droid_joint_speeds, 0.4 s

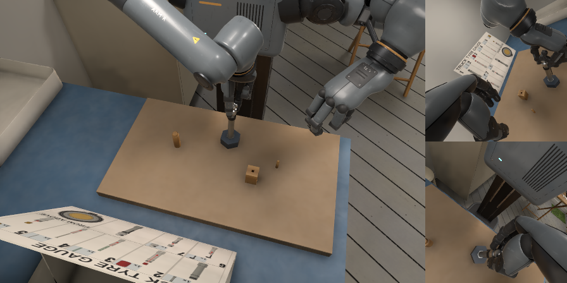R joints 124 38 -108 102 -36 71 65, 358 58 155, 33 0 -94, -94 0 -33, 14, tips 16 32 124, 25 62 124, 6 64 124, -14 42 56. L joints -12 81 43 140 106 -77 4, 407 266 236, 3 -3 -100, -74 68 -5, 44, tips 17 -16 124, 26 -77 125, 6 -77 125, -13 -40 67. Torso joints 568. Camera 851 171 726, -55 -18 -81, -28 96 -3

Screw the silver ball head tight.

[0.29, 0.17, -0.37, 0.26, 0.29, -0.76, 1.68, 1.00, 0.000, 0.000, 0.000, 0.000, 0.000, 0.000, 0.000, 0.000, 0.000, 0.000, 0.000, 0.000, 0.01, 0.01, 0.00, -0.01, 0.01, 0.00, 0.00, 0.54, 0.000, 0.000, 0.000, 0.000, 0.000, 0.000, 0.000, 0.000, 0.000, 0.000, 0.000, 0.000, -0.003]
